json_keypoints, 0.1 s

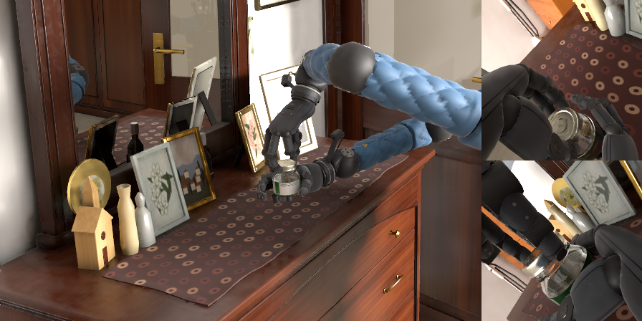R 529 304 103, -29 95 -10, 96 29 -3, 70, tips 17 3 124, 28 91 125, 6 90 124, -13 40 67. L 538 273 160, -1 -4 -100, -21 -98 4, 41, tips 17 -21 123, 26 -77 125, 6 -78 124, -14 -42 56. Camera -296 1724 688, 52 -80 -30, -84 -53 -5
{"right": {"points": [563.1, 190.1, 114.8, 485.4, 291.6, 104.3, 571.9, 317.4, 101.6], "thumb": [16.8, 3.3, 123.5], "index": [27.6, 90.5, 124.9], "middle": [5.6, 89.7, 124.0], "ring": [-13.1, 40.1, 66.9]}, "left": {"points": [539.5, 277.9, 279.4, 531.9, 243.7, 160.7, 544.6, 303.0, 158.3], "thumb": [16.7, -20.6, 123.3], "index": [26.3, -77.2, 124.6], "middle": [5.6, -78.3, 124.0], "ring": [-13.5, -42.5, 56.1]}}

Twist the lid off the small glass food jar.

{"right": {"points": [563.6, 187.4, 113.9, 485.6, 288.7, 103.4, 572.6, 314.7, 100.7], "thumb": [16.6, 2.5, 123.9], "index": [28.0, 90.7, 124.9], "middle": [5.6, 90.5, 123.9], "ring": [-13.0, 40.3, 67.6]}, "left": {"points": [539.3, 277.6, 279.7, 533.3, 250.6, 160.7, 542.9, 295.6, 158.9], "thumb": [24.0, -72.7, 97.1], "index": [23.4, -46.2, 115.3], "middle": [5.6, -49.9, 113.7], "ring": [-13.4, -42.5, 56.0]}}
